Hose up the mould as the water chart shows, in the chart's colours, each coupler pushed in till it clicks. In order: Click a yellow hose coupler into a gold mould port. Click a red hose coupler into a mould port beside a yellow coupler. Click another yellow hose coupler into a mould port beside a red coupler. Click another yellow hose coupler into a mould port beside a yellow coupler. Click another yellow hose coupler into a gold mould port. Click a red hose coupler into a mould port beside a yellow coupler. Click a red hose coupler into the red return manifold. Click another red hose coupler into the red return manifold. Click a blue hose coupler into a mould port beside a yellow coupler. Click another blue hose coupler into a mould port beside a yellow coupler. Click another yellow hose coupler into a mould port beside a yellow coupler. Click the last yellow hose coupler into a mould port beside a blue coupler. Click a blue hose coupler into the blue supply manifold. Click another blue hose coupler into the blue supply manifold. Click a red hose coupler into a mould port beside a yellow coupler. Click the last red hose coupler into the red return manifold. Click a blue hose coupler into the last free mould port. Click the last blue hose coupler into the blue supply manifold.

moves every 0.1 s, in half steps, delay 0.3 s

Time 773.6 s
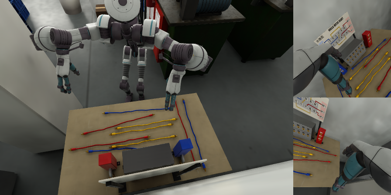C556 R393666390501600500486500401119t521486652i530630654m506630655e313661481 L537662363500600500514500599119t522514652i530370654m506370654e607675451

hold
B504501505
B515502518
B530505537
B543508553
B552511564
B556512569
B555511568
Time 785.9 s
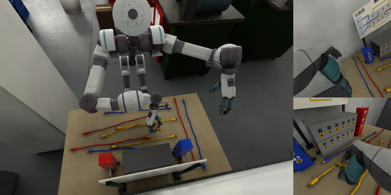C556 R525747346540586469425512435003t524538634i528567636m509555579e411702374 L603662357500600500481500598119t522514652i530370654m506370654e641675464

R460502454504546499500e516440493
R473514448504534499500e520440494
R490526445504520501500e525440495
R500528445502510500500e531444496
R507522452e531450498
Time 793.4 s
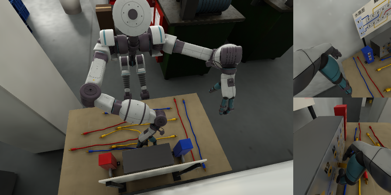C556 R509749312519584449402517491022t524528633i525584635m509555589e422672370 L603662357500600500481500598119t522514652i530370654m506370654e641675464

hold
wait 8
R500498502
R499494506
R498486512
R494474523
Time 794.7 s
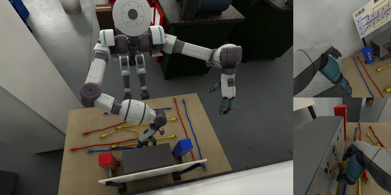C556 R509749312519584449402517491017t524532633i526584635m509554592e422672370 L603662357500600500481500598119t522514652i530370654m506370654e641675464

R491464539502498500500
R486458563502492500500e469458504
R486460585500482502500e466432508
R484470607499472504500e455434510
R485486619501460504500e449456511
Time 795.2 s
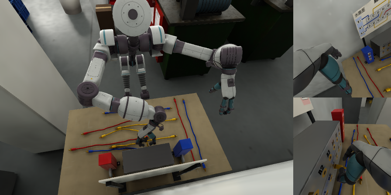C556 R508743319520584450402517490017t524532633i526584635m509554592e419669370 L603662357500600500481500598119t522514652i530370654m506370654e641675464

R487498620501448506500
R490506606501442506500
R494510586501438506500
R500510565499436506500
R504508545499436506500e434500516
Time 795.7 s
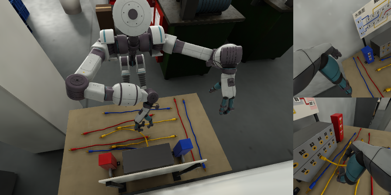C556 R505738347533584457410514458016t524532633i526584635m509554592e408656372 L603662357500600500481500598119t522514652i530370654m506370654e641675464

R506508534497436506500
R507508528497436504500
R507508526495434503500
R507508528496434501500
R505510536496434501500e427494529
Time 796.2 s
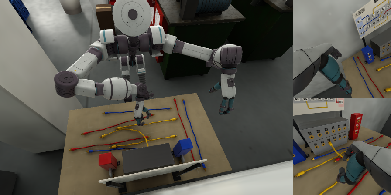C556 R506741361546586478445508417016t524532633i526583635m509554592e393654376 L603662357500600500481500598119t522514652i530370654m506370654e641676464

R506512544496434499500e433496530
R505518548494436499500e444504526 Le500500500
R503530549496444499500e447534521
R502532541496454497500e450554517 Le500492502
R500546533498466498500e459576513
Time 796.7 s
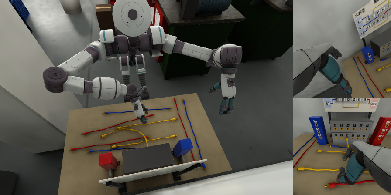C556 R508744372550587502499503400016t524532633i526583635m509554592e377653382 L603662358500600500481500598119t522514652i530370654m506370654e641676464

R501542516498478498500e468574510
R500536508e480564506
R500524502500496498500e487542506
R500512500e493518503
Re498508502
